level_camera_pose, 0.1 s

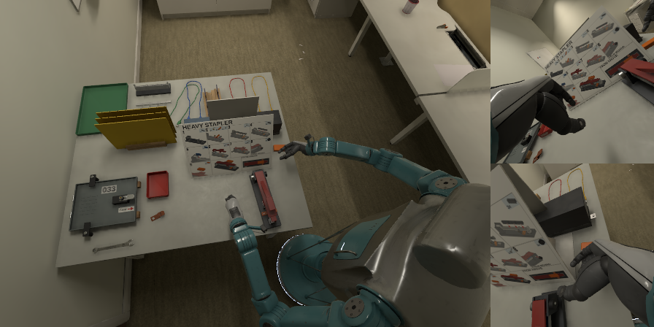R 221 993 513, -83 46 -31, 3 60 80, 32, tips 15 15 124, 15 79 125, 6 44 74. L -11 979 257, -13 93 35, 37 37 -85, 19, tips 15 -23 124, 16 -71 125, 6 -43 74. Base. Camera 1966, 4 91 42, 100 -5 0
R555748378417546469503560580032t500500500i500500500m500500500 L497745314487593535537537415019t500500500i500500500m500500500 B500500500

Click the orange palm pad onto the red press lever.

R558748383424558472505549587032 L495743309483591538537542417019t500501500
